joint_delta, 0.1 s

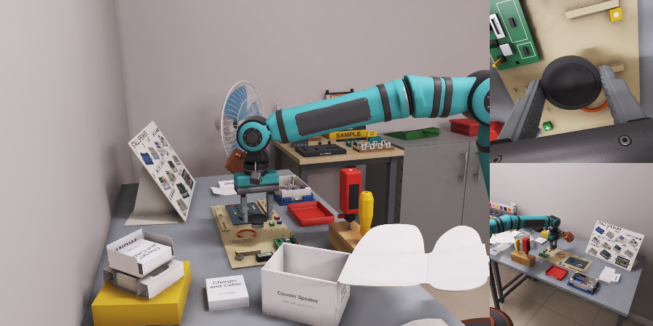R joints 24 11 92 0 77 70, 709 -285 88, 0 0 -100, 100 -7 0, 55. Camera 998 721 515, -24 -94 -26, -96 26 -4

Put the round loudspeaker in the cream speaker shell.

R568495499499507433490
